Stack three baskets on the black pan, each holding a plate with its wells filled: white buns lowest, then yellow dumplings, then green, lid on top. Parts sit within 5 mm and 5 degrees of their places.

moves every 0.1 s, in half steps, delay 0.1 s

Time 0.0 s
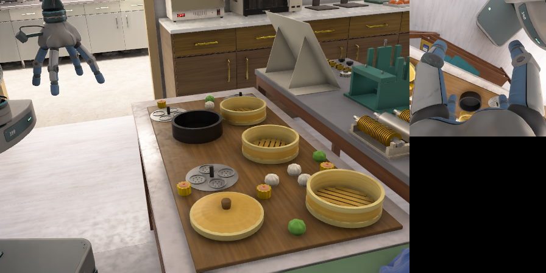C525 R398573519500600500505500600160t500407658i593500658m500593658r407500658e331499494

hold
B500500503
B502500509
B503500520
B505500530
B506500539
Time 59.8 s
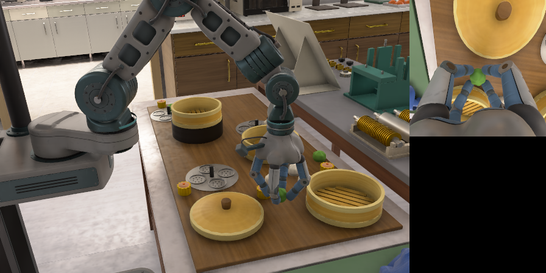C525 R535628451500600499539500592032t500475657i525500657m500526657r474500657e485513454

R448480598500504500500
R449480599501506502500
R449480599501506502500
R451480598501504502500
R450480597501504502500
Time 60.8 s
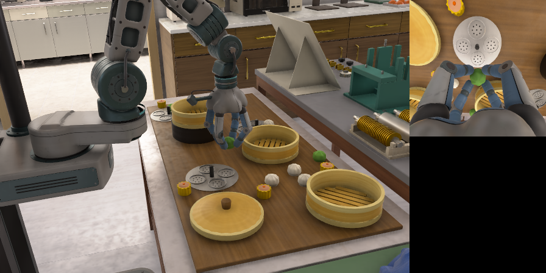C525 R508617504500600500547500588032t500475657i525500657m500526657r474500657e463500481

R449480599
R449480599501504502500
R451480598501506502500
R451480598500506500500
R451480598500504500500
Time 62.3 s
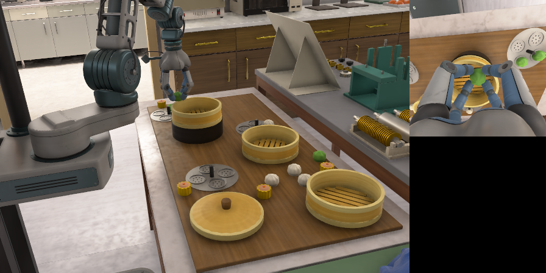C525 R467608583500600499560501580032t500475657i525500657m500526657r474500657e446503525

R453518594503506501500
R455540589
R458558583502504499500
R459566577502504499500
R467566563502504499500
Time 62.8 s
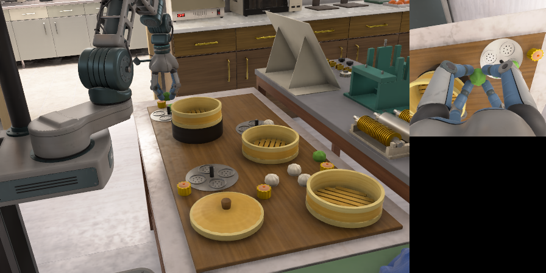C525 R455618607500600499563501578032t500475657i525500657m500526657r474500657e441513546

R479560543
R492544521
R498520508
R500504500
hold
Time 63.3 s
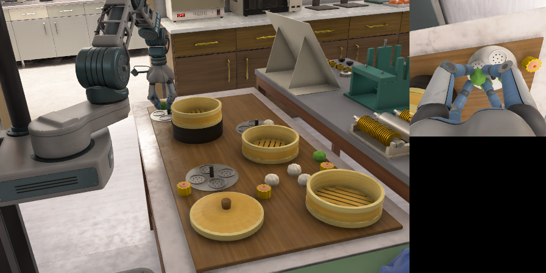C525 R451629615500600500564500577032t500475657i525500657m500526657r474500657e439522558

hold
R503516501
R504532500
R504538500
R502534499
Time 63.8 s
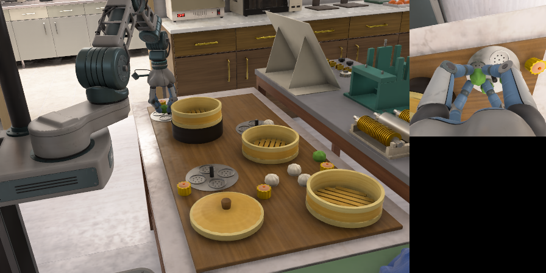C525 R451633615500600500564500577032t500475657i525500657m500526657r474500657e439524559

R500528500
R500520500
R500510500
hold
hold
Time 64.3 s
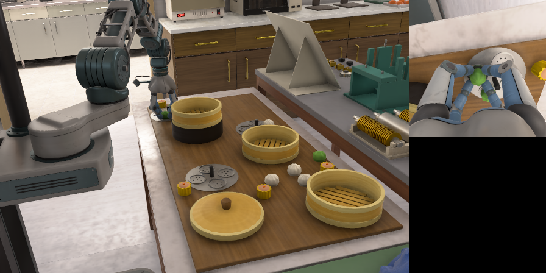C525 R452639615500600500564500577032t500475657i525500657m500526657r474500657e440527561

hold
Rt500502500i497500499m499496499r504500499
Rt500501500i501500500m500499500r500500501
Rt500498500i502500500m500502500r498500500
Rt500497500i503500500m500503500r497500500
hold
Rt500498500
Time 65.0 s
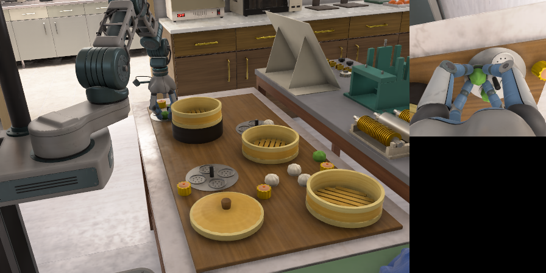C525 R451639615500600500564500577036t500473658i527500657m500528658r472500658e440527561

Ri501500500r500500499
Rt500499500i501500500r501500500
R500488500t500499500i501500500r501500500
R500468500r500500501
R509444492500502500500r499500500
R526426480500504500500
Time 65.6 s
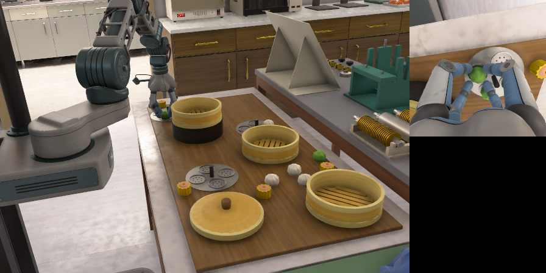C525 R451636615500600500564500577040t500471658i529500658m500530658r471500657e439526560

R540414470500504500500
R548412463500506500500
R554420457500508500500
R563436449498510501500
R573458443498510501500
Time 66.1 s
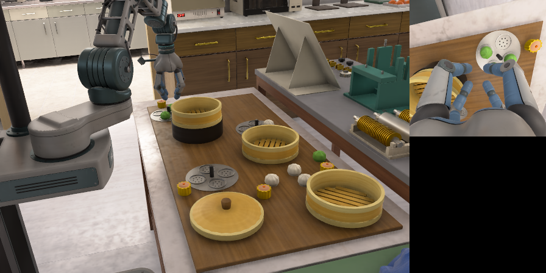C525 R462615607501600501568499574040t500470658i529500658m500530658r470500657e443514547

R582482438499512498500
R586496433501512497500
R588500432499512498500
R587500431500512500500
R586500433500512500500
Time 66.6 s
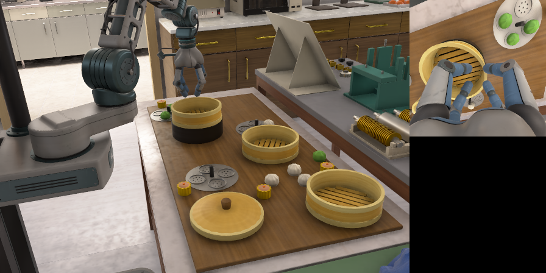C525 R483609591501600501575498566040t500470658i529500658m500530658r470500657e452509534

R586500433502514499500
R586500433501514497500
R586500433499512498500
R586502433499512498500
R586510433500512500500
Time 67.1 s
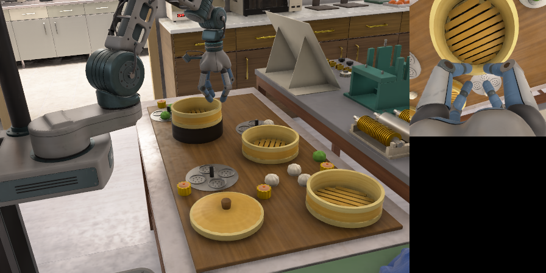C525 R506609573502600501582498557040t500470658i529500658m500530658r470500657e463509525

R586514433502512499500
R586516433501512497500
R585518432501512497500
R584518434501512497500
R586518433501512497500
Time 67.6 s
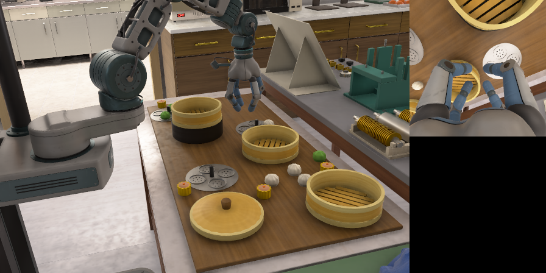C525 R529613555503600501588497548040t500470658i529500658m500530658r470500657e476513517

R586518433501514497500
R586518433502512499500
R584518434500512500500
R584518434499512498500
R584518434501512497500
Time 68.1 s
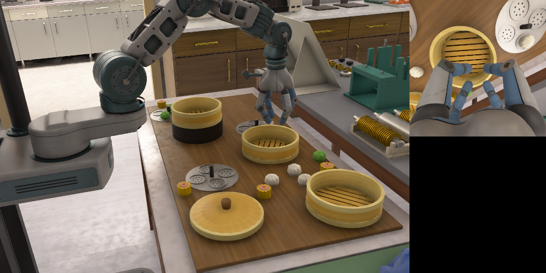C525 R552618537504600501593496537040t500470658i529500658m500530658r470500657e490523509

R586518433501512497500
R583524435501512497500
R575532442501512497500
R560542456501508497500
R538550471501506497500
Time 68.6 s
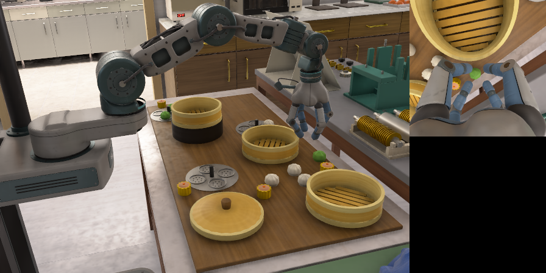C525 R573624521505600501596495527040t500470658i529500658m500530658r470500657e503540501

R520540486
R508518498
hold
hold
hold
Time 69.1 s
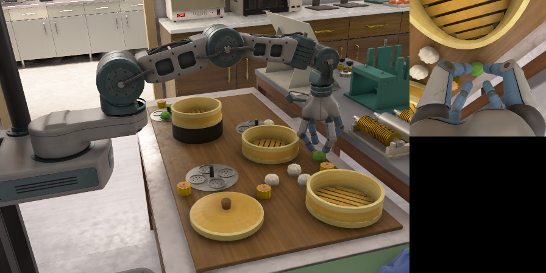C525 R579632516506600501597494524040t500470658i529500658m500530658r470500657e507551499

hold
R500516500t500497500i503500500m500503500r498500500
R500532500
R498540501t500498500i502500500
R498536501
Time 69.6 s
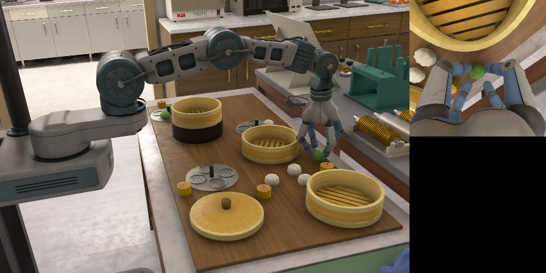C525 R579636517506600501597494524045t500468658i532500658m500532658r469500657e507552499

R497524499
hold
hold
hold
Rt500512500i488500500m500487500r512500500
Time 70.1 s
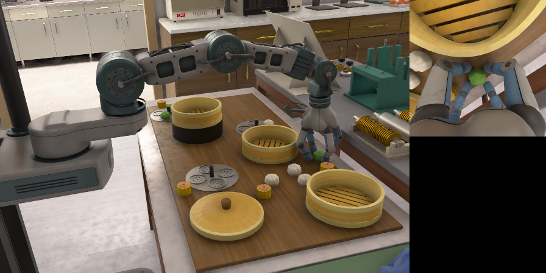C525 R578640517506600501597494524046t500468658i532500658m500532658r468500657e507555499

hold
Rt500513500i487500500m500487500r512500500
Rt500502498i497500498m500496497r502500498
Rt500504496i493500495m500492494r507500495
Rm500491494r508500495
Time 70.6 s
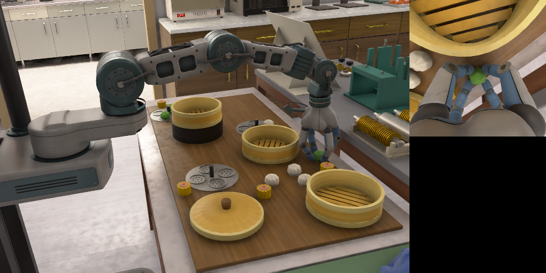C525 R578640517506600501597494524033t500475659i526500659m500526659r473500659e507554499

R500492500m500492496
R500478500r507500497
R498456504
R490428511
R472420523
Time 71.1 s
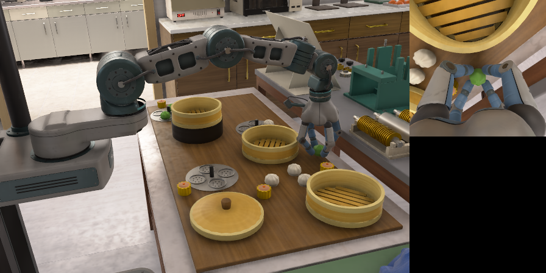C525 R578635517506600501597494524032t500475657i526500657m500526657r474500657e507551499

R452430540
R433452556499500503500
R422468564
R417478567
R415482568
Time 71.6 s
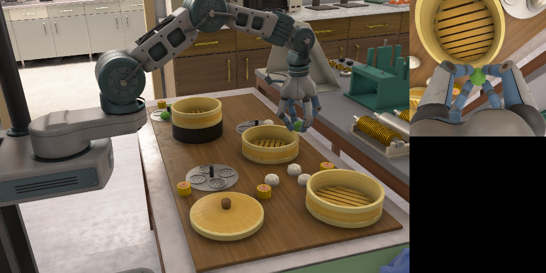C525 R563619530506600501597494524032t500475657i525500657m500526657r474500657e497530505

R416482570499500503500
R416480570
R416480570499500503500
R415482568
R416482570
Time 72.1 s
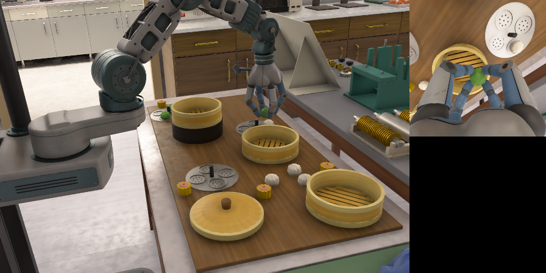C525 R542615547505600501597495524032t500475657i525500657m500526657r474500657e483518514

R418482569499500503500
R418480569
R418480569
R416482570
R416488570499500503500
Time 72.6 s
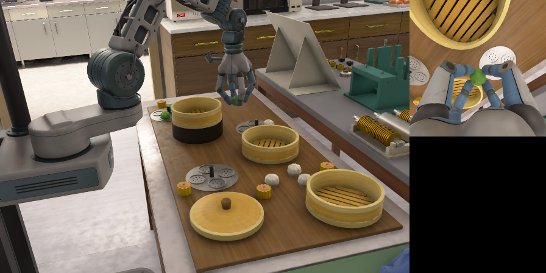C525 R518609567504600501597496524032t500475657i525500657m500526657r474500657e469511523

R416494570
R416498570
R414498571501500502500
R414498571
R416500570499498503500
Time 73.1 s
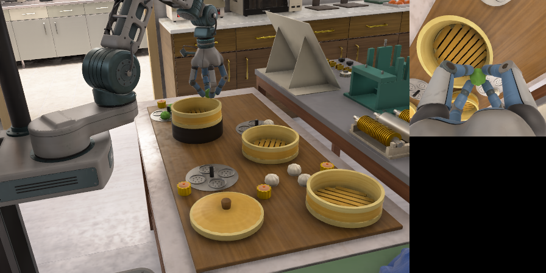C525 R495608586503600501597497524032t500475657i525500657m500526657r474500657e457510532

R416500570
R416504570501500502500
R415510568
R418522566501500502500
R422538564
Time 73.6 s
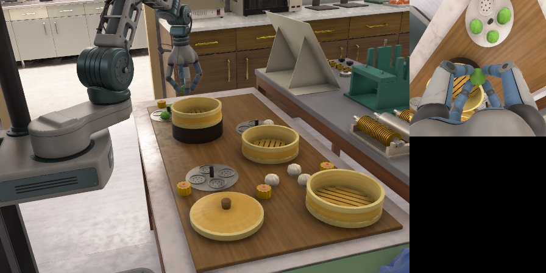C525 R473610604501600500597499524032t500475657i525500657m500526657r474500657e447512543

R425550562
R425552562501500502500
R427550561
R430550559
R439550550
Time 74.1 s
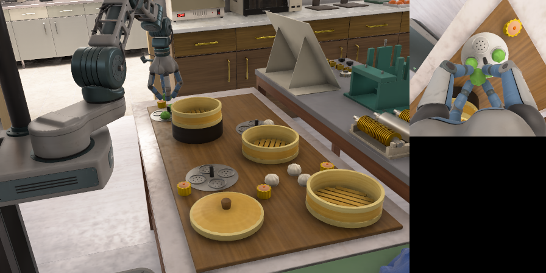C525 R453623621500600500597500524032t500475657i525500657m500526657r474500657e438521558

R453552539
R470550524
R487546510501500502500
R498538501
R502528499
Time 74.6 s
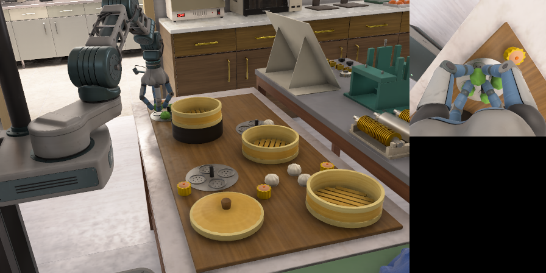C525 R443636628500600500597500524032t500475657i525500657m500526657r474500657e432532568

R502516499
hold
hold
hold
R500500500
R500500500499500498500t500503499i495500498m500494498r505500498
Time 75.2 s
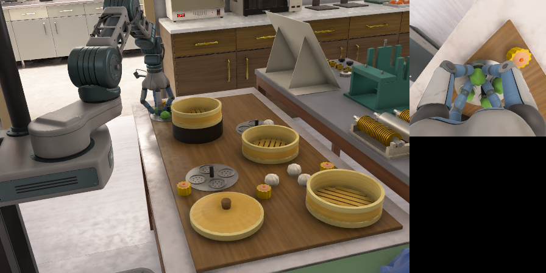C525 R444639628499600500597500524032t500475657i525500657m500526657r474500657e433534569

Rt500501499i498500499m500498499r502500499
Rt500499500i501500500m500501500r499500500
Rt500497500i503500500m500503500r497500500
hold
hold
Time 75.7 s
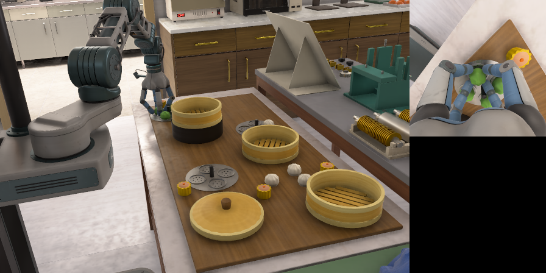C525 R444639628500600500597500524036t500473657i528500657m500528658r472500657e432534569

R500496500t500499500i501500500m500501500
R500478500t500499500i501500500m500501500
R501458502500502500500r499500500
R501450513501512502500t500499500
R500454528503524501500
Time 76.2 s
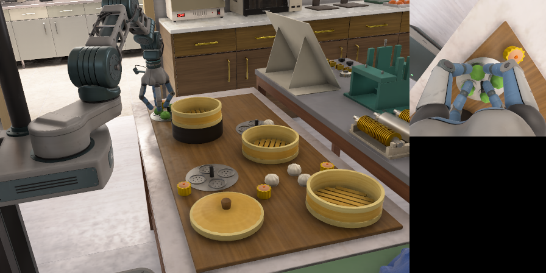C525 R444633629500600500597500523040t500471657i529500657m500529658r471500657e432532568

R501472537503532501500
R499490542504536500500i501500500
R502502543504540500500
R499506542504540500500
R502508543504540500500
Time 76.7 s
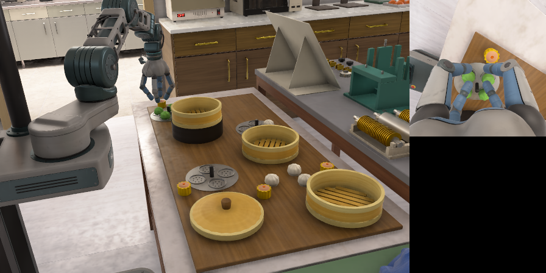C525 R444628638500600503600500495040t500470657i530500657m500530658r470500657e431535571

R502510543505538501500
R502512543505538501500
R501512541504534500500
R499508526503522498500
hold
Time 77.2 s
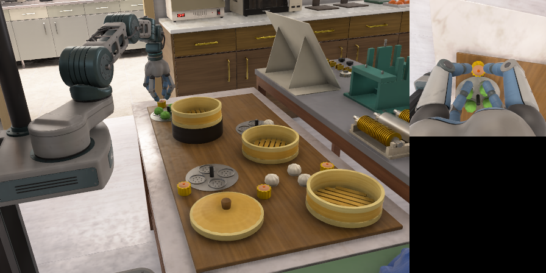C525 R444631650501600506591501459040t500470657i530500657m500530658r470500657e429549577

R503498501
hold
hold
R500516500t500497500i502500500m500503500r497500500
R500530500501498502500
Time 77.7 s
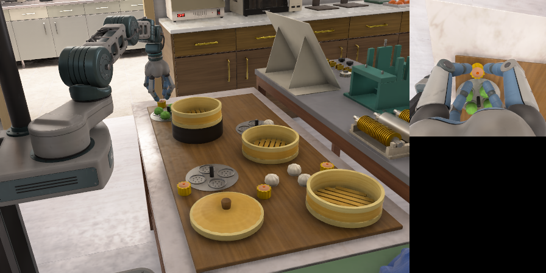C525 R444632651502600507590501457040t500470657i530500657m500530658r470500657e428551577

R500540500
R502536499
R500522500
hold
hold
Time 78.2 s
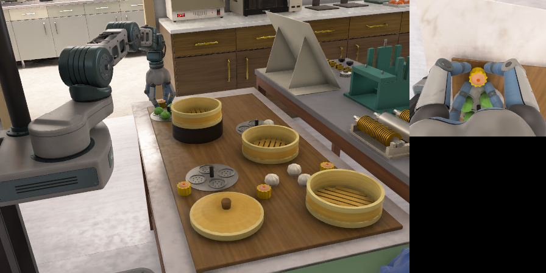C525 R444640651501600507591502458046t500467657i532500657m500532658r467500657e429556578

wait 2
Rt500511500i489500500m500488500r511500500
hold
Rt500511500i488500500m500487500r512500500
Rt500500499i499500499m500497498r501500499
Rt500503497i494500496m500493495r505500496
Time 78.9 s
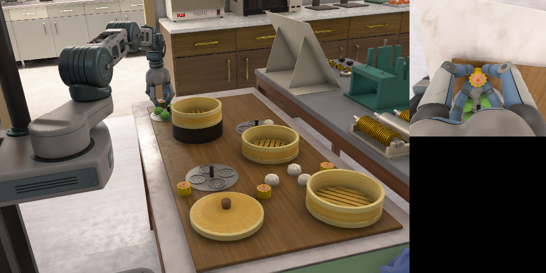C525 R444639651501600507591502458032t500475658i526500659m500526659r474500659e429555578

Rm500493495r506500496
R500492500t500503499i495500498m500494498r505500498
R500478500m500495498
R505462488
R512450465r504500498
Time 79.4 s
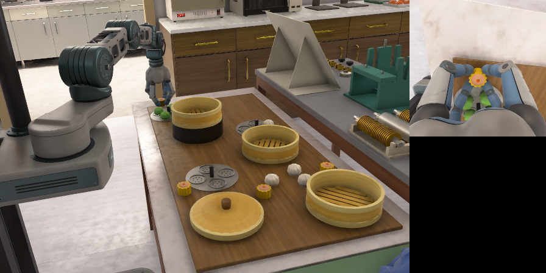C525 R444637651501600507591502458032t500475657i526500657m500525658r474500657e429554578

R522444439498500501500
R528446414
R533452402i494500497m500494497r505500498
R534454396t500504498i493500497m500493497r506500498
R534456396496500500500
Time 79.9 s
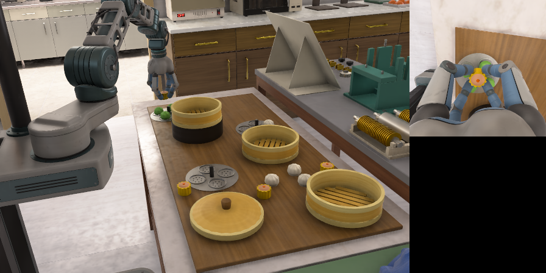C525 R451623631501600508591502458031t500475657i525500657m500525657r474500657e433528566

R534458396
R533458397
R533456397497502502500
R534458399
R535466398496500500500
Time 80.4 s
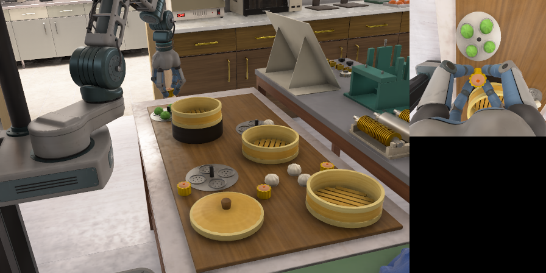C525 R460612604501600507590502457031t500475657i525500657m500525657r474500657e437509545

R536478395496500500500
R536490391
R538498390497500502500e517480425
R538500390e518484427
R539500392496500500500
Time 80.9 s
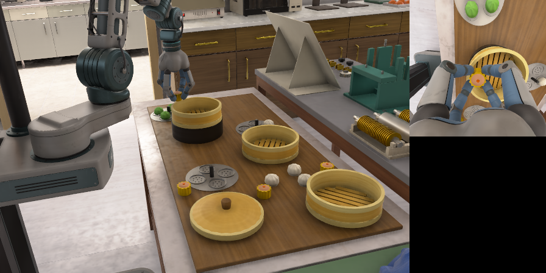C525 R470608576501600505591501458031t500475657i525500657m500525657r474500657e440501524

R537500393
R536502391
R536506391497502502500
R537512393
R538518394
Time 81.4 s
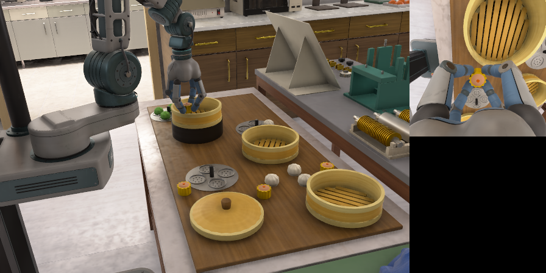C525 R479609547501600503590501457031t500475657i525500657m500525657r474500657e441498506

R537522393
R535524394497500499500
R536526395
R536524395e541502439
R535524394497502502500e548504428
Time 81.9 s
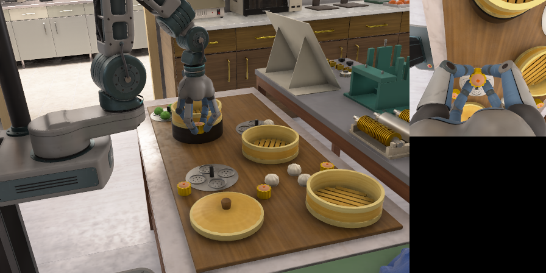C525 R489615519501600502590500457031t500475657i525500657m500525657r474500657e446497493

R536524391e543504435
R534524396e537504448
R534524399499500498500
R529532416
R518542448
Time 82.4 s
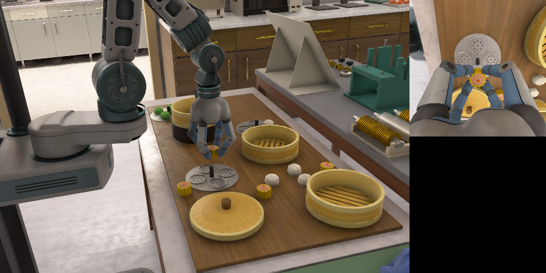C525 R498622492500600501590500456031t500475657i525500657m500525657r474500657e457498478

R507538477
R502520492
hold
hold
R500498500498500501500
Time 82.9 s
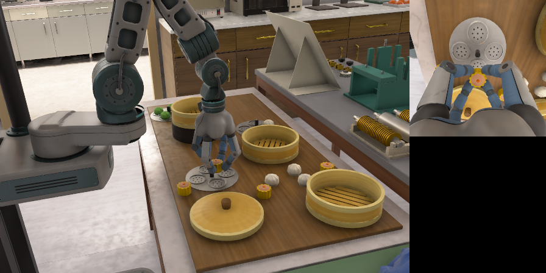C525 R500628487500600501590500456031t500475657i525500657m500525657r474500657e465501476

hold
hold
R501518502
R501534502
R500540500
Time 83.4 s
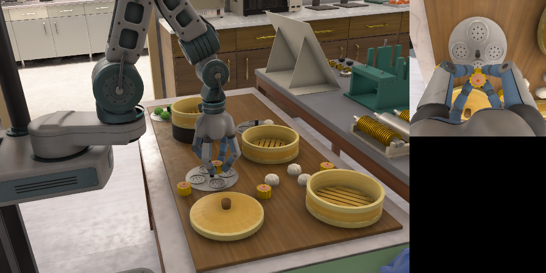C525 R500630487500600500590500456031t500475657i525500657m500525657r474500657e466501477

R500536500
R498530501
R500522500
R500510500
hold
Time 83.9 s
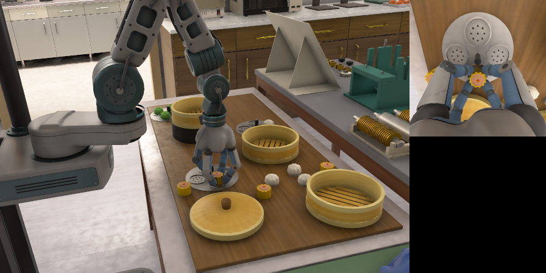C525 R500638487500600500590500456031t500475657i525500657m500525657r474500657e476505480

hold
Rt500502499i495500497m500495498r505500498
Rt500501500i498500500m500498500r502500500
Rt500499500i501500500m500501500r499500500
Rt500497500i503500500m500503500r497500500
Rt500497500i503500500m500503500r496500500
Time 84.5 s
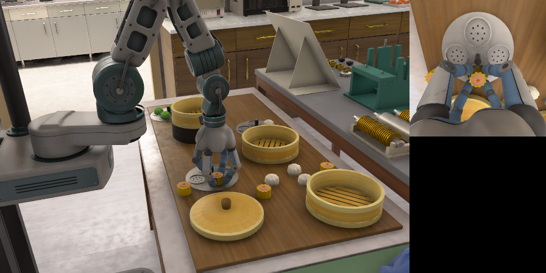C525 R500638487500600500590500456033t500474657i526500657m500526658r473500657e476506480

hold
Rt500498500i503500500m500503500
Rt500498500
R500496500i502500500
R500478500r499500500
R497460499
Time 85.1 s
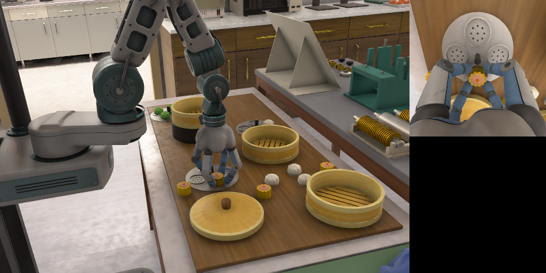C525 R500638487500600500590500456041t500470657i530500657m500530657r470500657e475505480

R484452493500492500500e440476465
R470454488500484500500e434480443
R456472480500478500500e443490434
R447494477500472500500e458498441
R440508477501466502500e465504449
